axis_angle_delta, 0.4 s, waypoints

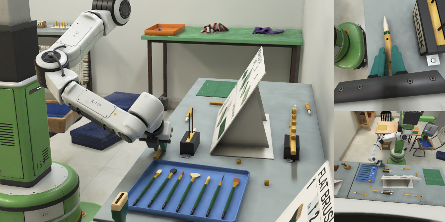R 577 -266 819, -2 66 -75, 100 3 0, 14. Base. Camera 932 -1523 1373, -24 92 -32, 97 25 -1

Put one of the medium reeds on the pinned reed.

position: 0.0 0.0 0.5; rotation: -0.78 -0.47 -0.41 0.1; gripper: 0.0
base: 0.0 0.0 0.0
